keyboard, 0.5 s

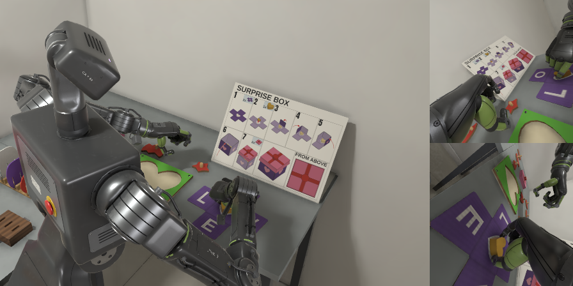R 91 1021 1085, 30 88 37, -80 2 60, 28, tips 15 16 124, 15 74 125, 7 45 63, -10 42 56, -22 42 51. L -70 930 1251, 46 89 6, -84 46 -28, 22, tips 16 -21 106, 17 -73 107, 6 -43 75, -10 -40 66, -21 -39 59. Base. Camera 1040, 3 58 81, 100 -5 0

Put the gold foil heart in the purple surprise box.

R> r1 z4 thumb -1 -17 2 index -2 17 3
